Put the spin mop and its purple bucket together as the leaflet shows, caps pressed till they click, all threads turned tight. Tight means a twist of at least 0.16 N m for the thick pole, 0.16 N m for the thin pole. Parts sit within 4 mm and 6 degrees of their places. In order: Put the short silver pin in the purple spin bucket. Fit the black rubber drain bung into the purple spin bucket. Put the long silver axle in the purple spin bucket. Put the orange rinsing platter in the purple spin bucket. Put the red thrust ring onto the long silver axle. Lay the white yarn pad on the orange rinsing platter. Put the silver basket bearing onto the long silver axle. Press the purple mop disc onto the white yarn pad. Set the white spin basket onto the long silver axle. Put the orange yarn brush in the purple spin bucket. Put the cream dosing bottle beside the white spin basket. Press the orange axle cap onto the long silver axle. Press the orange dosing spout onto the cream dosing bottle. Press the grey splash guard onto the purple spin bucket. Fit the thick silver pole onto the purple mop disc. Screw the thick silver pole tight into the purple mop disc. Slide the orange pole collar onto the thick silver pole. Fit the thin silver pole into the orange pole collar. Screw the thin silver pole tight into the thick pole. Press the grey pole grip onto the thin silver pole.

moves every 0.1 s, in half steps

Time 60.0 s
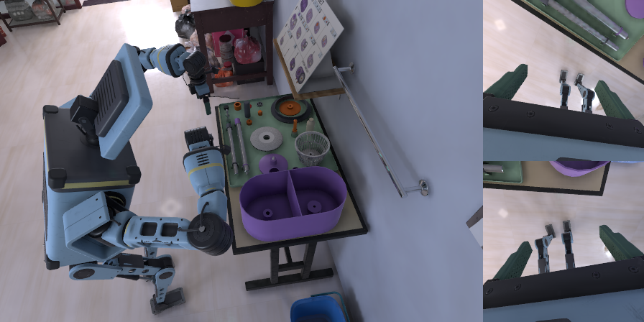C551 R449738424500600501540501409110e462694348 L438737525500600501541500409110e368695554

hold
R500506500e504518502 L500506500e503520503
R500520500e512552508 L500522500e511556504
R500538500e516580513 L501540502498500501500e516588507
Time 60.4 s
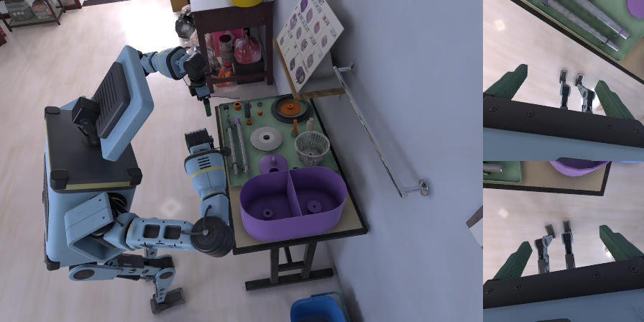C551 R449741424500600501540501409110e463700349 L438740524500600501541500409110e369701554

R501548502498500501500e516592516 L501550502e519600505
R501552502e514592514 L500554500e518600503
R500556500e512588511 L498556501e516596500
R500546500e508574509 L500546500e514580498
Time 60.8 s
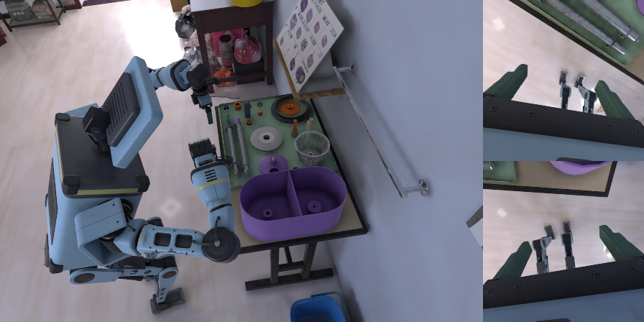C551 R449753424499600500540501408110e466720352 L438752525500600500541500409110e372723555

R500534500e506556508 L500534500e512560498
R500532500e506552508 L500530500e512554498
R499534498e506558510 L499534498e510554499
R500524500502500499500e507554512 L500524500e508540501
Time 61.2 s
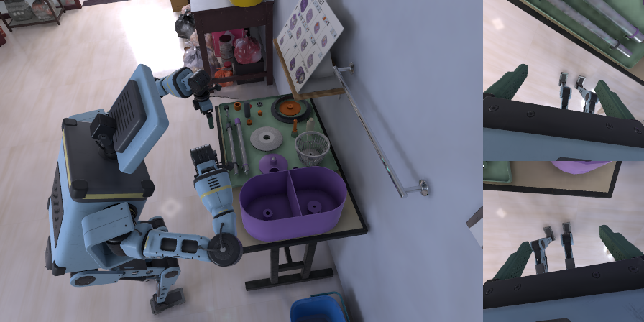C551 R449760424499600500540501408110e467732354 L438759524500600500541500409110e375735555

Re505536512 L500508500502500499500
hold
hold
hold
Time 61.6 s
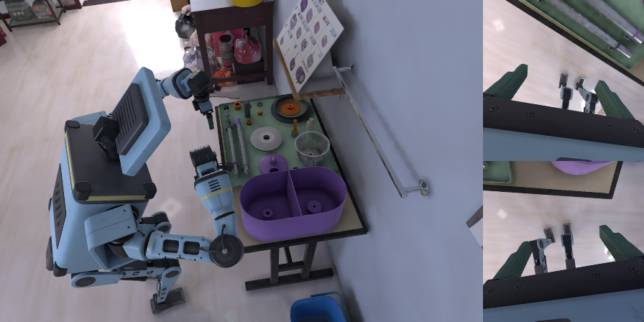C551 R449761424500600501540501409110e468737355 L438759524501600501541500409110e375738555

hold
R500502500 B501500499
B505501493
B513503481
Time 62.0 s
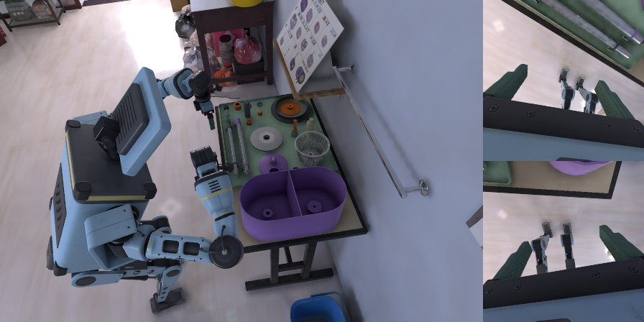C551 R450761423500600501539501408110e468737355 L440759524501600501540500408110e377738555

B523506467
B533508454
B540509443
B546509435
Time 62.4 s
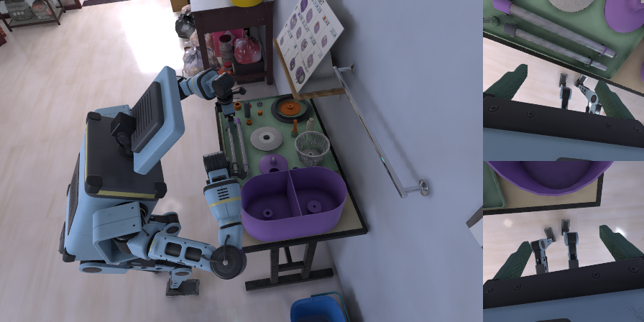C551 R463761416500600501525501403110e470737346 L468759517501600501525500403110e405738557

B550510430
B552510427
B552510426
B549510429
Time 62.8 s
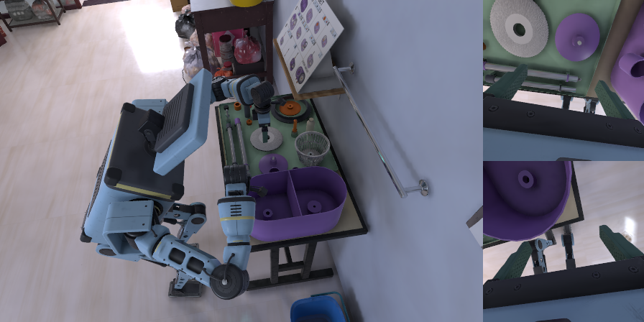C551 R479761401500600501503501400110e470737332 L507760499501600500504500400110e454738552

B545509435
B540508443
B533507453
B524505466
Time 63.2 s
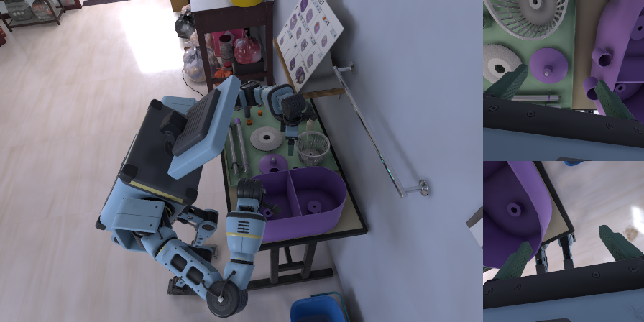C551 R489761388500600501487501401110e468737321 L532760480500600500487501401110e491738540

B514503479
B505502492
hold
hold
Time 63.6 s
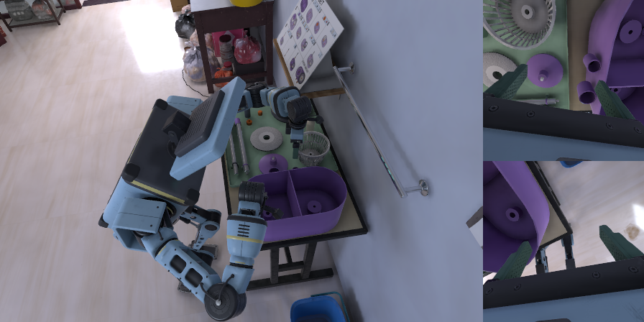C551 R489761387500600501484501401110e468737319 L534759477501600500485501401110e498738537

hold
hold
R512500490503486495500e483486480 L475512513497506497500e481494534
R524500479508472488500e466474463 L445522531496512495460e459486569
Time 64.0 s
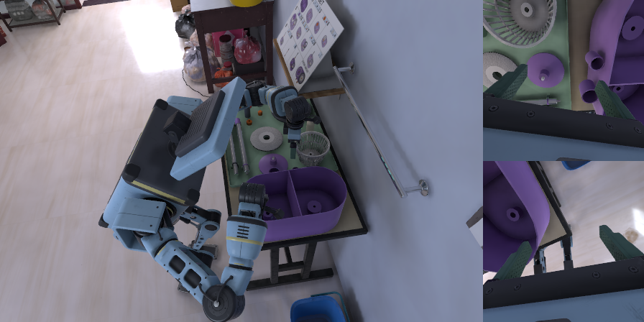C551 R491761385503600503492503400110e466736317 L531761479502600499482500402110e497737540

R529500476511466485500e457472458 L429530546495514494460e440482590
R531500474510466487500e459484464 L426536555495516494460e430494593
R532498473510466487500e466500472 L427534569493518495460e417506591
R531496474508466488460 L432526578495520497460e408508586
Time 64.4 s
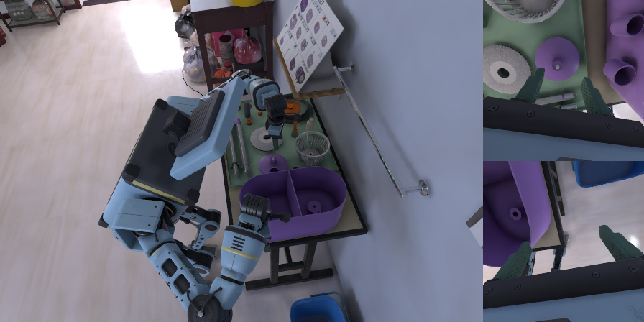C551 R498761379512599512518510402110e458732310 L515768492506600495470497405053e482736559

R528492474508464488460 L440516584495520497466e398498578
R526490472508464488460 L445510590496518498500
R526488472507464489467 L449504595497518500500
R525490471505464490500 L452500595499518498500
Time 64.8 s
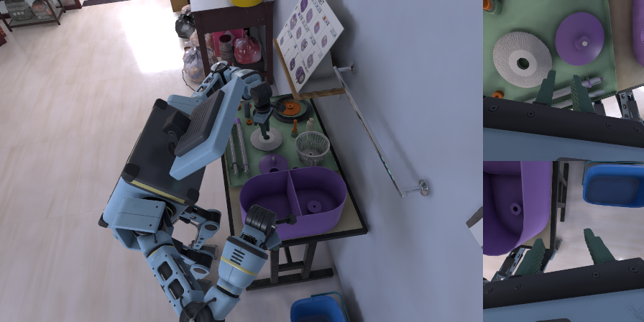C551 R504758373515597521545512412060e453734305 L503770512507599491456495410026e457734576

R524488469504464489500 L455496596500518500500
R524490469504464489500 L454494594501518502500
R524488467504464489500 L451494597501518502500e386484517
R523488468502464487500 L449494595501518502500e389484508
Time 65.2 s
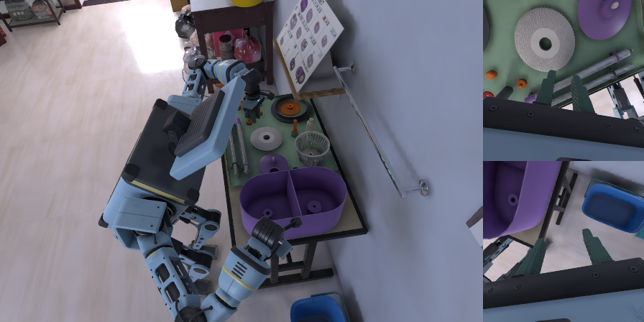C551 R509756366516595528568510427060e449736303 L493769533506599490444495417026e431730582

R523488468501464489500 L447496592504518502500e393486501
R524488467500464487500 L442498593505518503500
R526488465500464487500 L441500591505518503500
R524490469498468488500 L440504590508518504500
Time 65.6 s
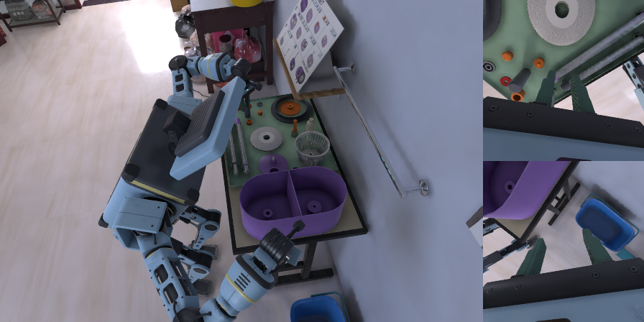C551 R514753358517593533586503448060e448736302 L480769553503600492434496425026e409727581

R516494481499480493500 L439510588510520502500e419498479
R505498493 L437520587508518504500e425502477
L437530584508516504500e431502474
R498500501499500498500 L441540579508512504500
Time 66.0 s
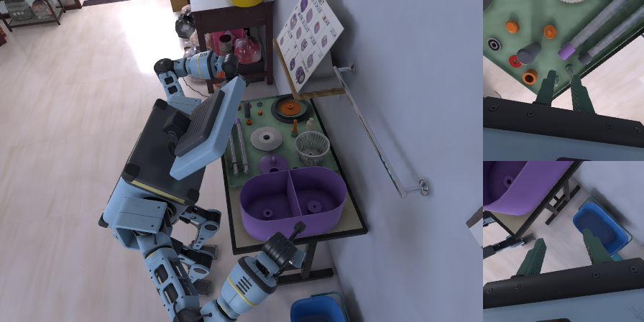C551 R515753357517593533589500453060e448737302 L467775572500600498425499434026e392726576

L443552572506506500500
L446560564503502500500
L457562549e467514483
L473554533
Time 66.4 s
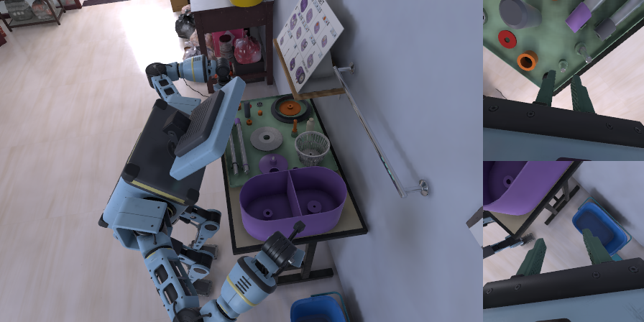C551 R515753357518593533589500454060e448737302 L456788584500600499424499436026e381728570

L486534517
hold
hold
hold
